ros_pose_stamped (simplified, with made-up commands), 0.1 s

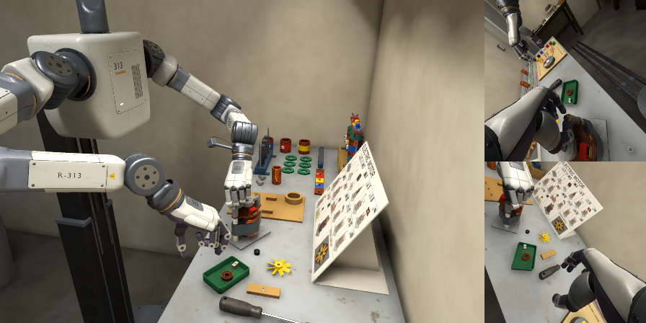R 441 -305 194, -2 -2 -100, 87 50 -3, 54, tips 15 12 124, 24 82 126, 6 81 126, -10 40 66, -21 39 59. L 441 -18 133, 7 0 -100, 1 100 0, 5, tips 18 -33 107, 18 -61 108, 7 -44 69, -10 -41 60, -22 -39 55. Base. Camera 668 -846 644, -22 89 -39, 97 24 -1
right_pose: {position: {x: 0.4409, y: -0.3052, z: 0.1943}, orientation: {x: -0.501, y: -0.865, z: 0.016, w: 0.003}}
right_gripper: {position: 0.0544}
right_thumb: {thumb_x: 0.0152, thumb_y: 0.0122, thumb_z: 0.1244}
right_index: {index_x: 0.0238, index_y: 0.0817, index_z: 0.1257}
right_middle: {middle_x: 0.0058, middle_y: 0.0815, middle_z: 0.1258}
right_ring: {ring_x: -0.0098, ring_y: 0.0403, ring_z: 0.0658}
right_little: {little_x: -0.0213, little_y: 0.0390, little_z: 0.0595}
left_pose: {position: {x: 0.4409, y: -0.0181, z: 0.1328}, orientation: {x: 0.003, y: 0.999, z: 0.002, w: 0.033}}
left_gripper: {position: 0.0047}
left_thumb: {thumb_x: 0.0176, thumb_y: -0.0328, thumb_z: 0.1067}
left_index: {index_x: 0.0181, index_y: -0.0614, index_z: 0.1084}
left_middle: {middle_x: 0.0066, middle_y: -0.0436, middle_z: 0.0694}
left_ring: {ring_x: -0.0097, ring_y: -0.0406, ring_z: 0.0603}
left_little: {little_x: -0.0215, little_y: -0.0393, little_z: 0.0549}
base: {forward: 0.0000, left: 0.0000, turn_left: 0.000}

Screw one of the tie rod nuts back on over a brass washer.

right_pose: {position: {x: 0.4406, y: -0.3046, z: 0.1948}, orientation: {x: -0.501, y: -0.865, z: 0.016, w: 0.003}}
right_gripper: {position: 0.0541}
right_thumb: {thumb_x: 0.0151, thumb_y: 0.0125, thumb_z: 0.1244}
right_index: {index_x: 0.0238, index_y: 0.0823, index_z: 0.1257}
right_middle: {middle_x: 0.0058, middle_y: 0.0819, middle_z: 0.1258}
right_little: {little_x: -0.0209, little_y: 0.0391, little_z: 0.0589}
left_pose: {position: {x: 0.4406, y: -0.0153, z: 0.1328}, orientation: {x: -0.231, y: 0.972, z: 0.012, w: 0.035}}
left_gripper: {position: 0.0045}
left_thumb: {thumb_x: 0.0177, thumb_y: -0.0329, thumb_z: 0.1068}
left_index: {index_x: 0.0182, index_y: -0.0615, index_z: 0.1084}
left_middle: {middle_x: 0.0066, middle_y: -0.0439, middle_z: 0.0731}
left_ring: {ring_x: -0.0098, ring_y: -0.0404, ring_z: 0.0632}
left_little: {little_x: -0.0212, little_y: -0.0397, little_z: 0.0572}
base: {forward: 0.0001, left: 0.0000, turn_left: 0.000}
